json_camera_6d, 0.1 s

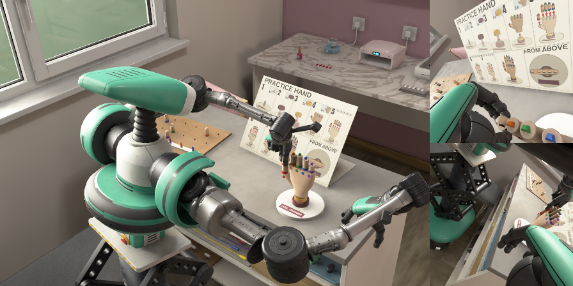R 377 239 1220, 6 84 53, -70 -35 62, 65, tips 15 7 124, 24 87 126, 7 87 125, -10 41 66, -21 39 60. L 229 54 1564, 11 83 54, 1 55 -84, 12, tips 14 -31 124, 23 -58 125, 6 -57 125, -10 -43 56, -22 -42 51. Base. Camera 1037, -5 -85 -52
{"right": {"position": [0.377, 0.239, 1.220], "rotation": [-0.710, 0.410, -0.573, -0.702, -0.347, 0.622], "gripper": 0.065, "thumb": [0.015, 0.007, 0.124], "index": [0.024, 0.087, 0.126], "middle": [0.007, 0.087, 0.125], "ring": [-0.010, 0.041, 0.066], "little": [-0.021, 0.039, 0.060]}, "left": {"position": [0.229, 0.054, 1.564], "rotation": [0.994, -0.092, -0.053, 0.006, 0.547, -0.837], "gripper": 0.012, "thumb": [0.014, -0.031, 0.124], "index": [0.023, -0.058, 0.125], "middle": [0.006, -0.057, 0.125], "ring": [-0.010, -0.043, 0.056], "little": [-0.022, -0.042, 0.051]}, "base": [0.000, 0.000, 0.000]}

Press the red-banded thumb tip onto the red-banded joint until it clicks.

{"right": {"position": [0.378, 0.238, 1.221], "rotation": [-0.710, 0.409, -0.573, -0.702, -0.347, 0.622], "gripper": 0.066, "thumb": [0.015, 0.007, 0.124], "index": [0.024, 0.087, 0.126], "middle": [0.007, 0.088, 0.125], "ring": [-0.010, 0.041, 0.066], "little": [-0.021, 0.039, 0.059]}, "left": {"position": [0.230, 0.062, 1.568], "rotation": [0.995, -0.088, -0.053, 0.004, 0.544, -0.839], "gripper": 0.000, "thumb": [0.017, -0.052, 0.117], "index": [0.021, -0.045, 0.120], "middle": [0.006, -0.049, 0.121], "ring": [-0.010, -0.043, 0.055], "little": [-0.022, -0.042, 0.051]}, "base": [0.000, 0.000, 0.000]}
